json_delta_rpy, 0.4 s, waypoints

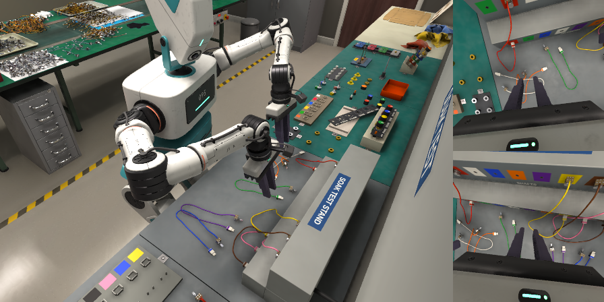R 451 -134 117, 21 16 -96, -17 -96 -20, 24. L 426 104 133, 19 -3 -98, -26 -97 -2, 27. Base. Camera 581 -780 820, -30 70 -65, 91 41 2

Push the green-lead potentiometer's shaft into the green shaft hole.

{"right": {"position": {"x": -18.1, "y": -45.5, "z": -34.2}, "rotation": {"roll": 0.5, "pitch": 0.2, "yaw": -0.5}}, "left": {"position": {"x": 44.0, "y": -91.0, "z": -49.8}, "rotation": {"roll": -1.3, "pitch": -1.5, "yaw": 19.8}}}
